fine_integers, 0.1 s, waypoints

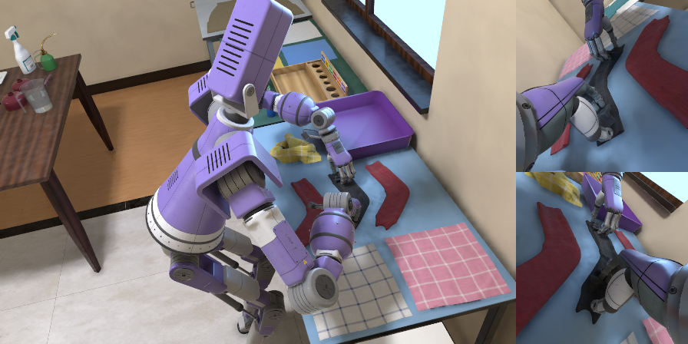R 371 -67 781, 0 -1 -100, 60 80 -1, 46, tips 14 16 124, 21 77 125, 4 77 125, -12 77 122. L 421 154 782, 5 1 -100, -28 96 -1, 46, tips 15 -17 124, 21 -78 125, 4 -77 125, -12 -78 122. Base. Camera 80 -982 1876, 3 75 -66, 98 -16 -13
37132,-6746,78122,9846,29824,-104,4580,1441,1629,12444,2092,7701,12533,404,7717,12536,-1232,7741,12187,42068,15423,78179,-4380,30607,28,4581,1461,-1668,12411,2110,-7753,12502,366,-7744,12530,-1234,-7773,12165,0,0,0

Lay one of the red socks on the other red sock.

37626,-6826,81122,9873,29896,-117,4325,1454,1834,12444,2087,7683,12531,408,7693,12533,-1232,7541,12187,42561,15343,81179,-4379,30609,26,4388,1461,-1767,12411,2110,-7547,12502,366,-7644,12530,-1230,-7727,12166,7,6,1
